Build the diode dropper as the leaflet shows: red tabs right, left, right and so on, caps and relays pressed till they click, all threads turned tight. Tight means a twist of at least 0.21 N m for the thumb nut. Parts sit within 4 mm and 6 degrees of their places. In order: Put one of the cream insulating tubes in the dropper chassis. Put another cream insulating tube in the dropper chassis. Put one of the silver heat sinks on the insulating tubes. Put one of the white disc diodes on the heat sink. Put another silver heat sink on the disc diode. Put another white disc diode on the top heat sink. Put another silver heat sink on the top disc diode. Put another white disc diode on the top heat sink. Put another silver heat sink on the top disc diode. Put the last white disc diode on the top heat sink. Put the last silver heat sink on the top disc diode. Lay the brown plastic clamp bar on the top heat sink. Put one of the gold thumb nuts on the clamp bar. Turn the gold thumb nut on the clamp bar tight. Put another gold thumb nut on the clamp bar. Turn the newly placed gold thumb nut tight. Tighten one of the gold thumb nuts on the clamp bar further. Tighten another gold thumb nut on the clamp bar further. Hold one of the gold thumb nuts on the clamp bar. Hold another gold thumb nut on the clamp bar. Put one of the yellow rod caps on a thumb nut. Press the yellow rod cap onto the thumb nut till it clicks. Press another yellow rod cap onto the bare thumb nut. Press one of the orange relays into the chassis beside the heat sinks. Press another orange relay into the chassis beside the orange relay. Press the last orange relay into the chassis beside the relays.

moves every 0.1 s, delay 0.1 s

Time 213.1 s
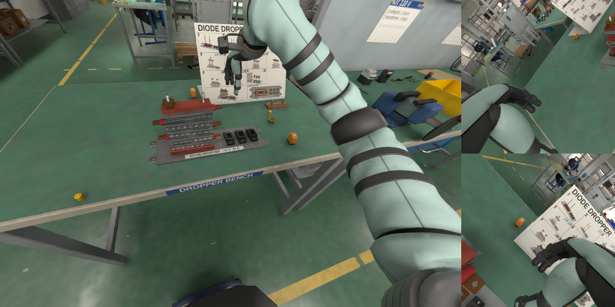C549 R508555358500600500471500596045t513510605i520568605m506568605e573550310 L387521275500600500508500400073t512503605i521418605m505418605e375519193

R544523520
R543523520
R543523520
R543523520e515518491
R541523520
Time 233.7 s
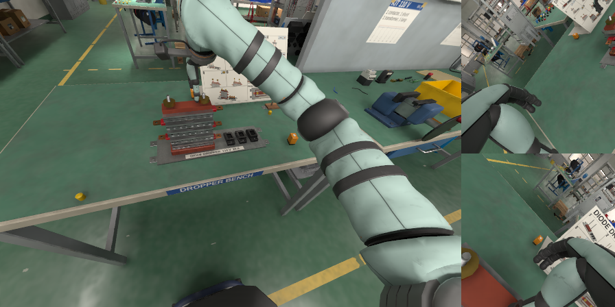C549 R480557353500600500472500596060t520502604i520574605m505575605e552547312 L387522276500600500508500400073t512503605i521418605m505418605e375519193

R519499502t490505500e510507501
R519499495t489500500
R514500489t490494500
R507499485t493491500
R500498484t497491500
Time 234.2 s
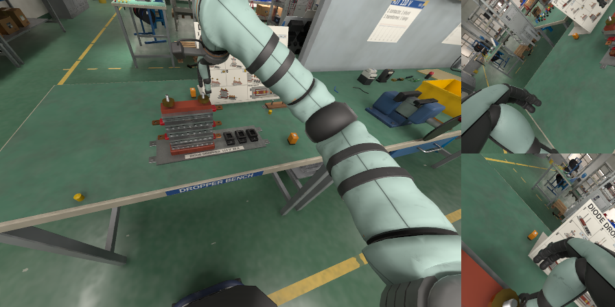C549 R487557352500600500472500596050t510512604i520574605m505575605e557548311 L387521275500600500508500400073t512503605i521418605m505418605e375519193

R494498486t500492500
R489499491t502494500
R486499497t505496500
R488499504t506500500
R491498509t507504501
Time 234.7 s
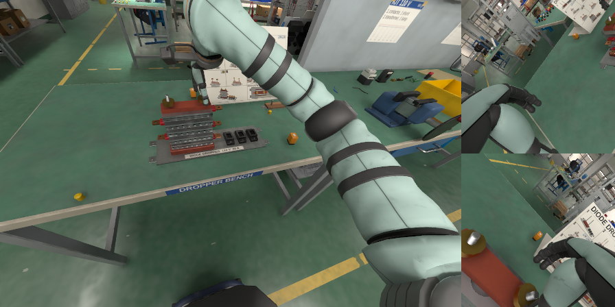C549 R483557347500600500471500596064t506498604i520574605m505575605e555547312 L387521276500600500508500400073t512503605i521418605m505418605e375519193

R496498513t506507501
R502499515t503509500
R509499514t499511500
R515499510t495511500
R519499503t493508500
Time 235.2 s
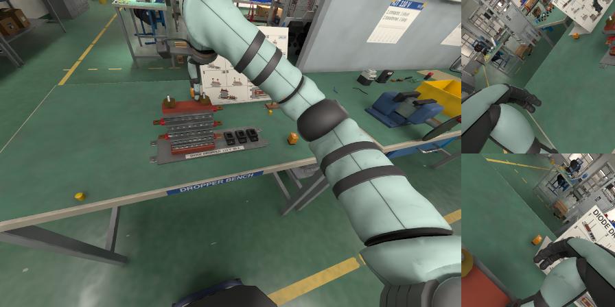C549 R481557353500600500472500596061t521501604i520574605m505575605e552547312 L387521276500600500508500400073t512503605i521418605m505418605e376519194

R520499497
R516499491t488498501
R511500485t487490501
R503500483t484484501
R495500483t485476501
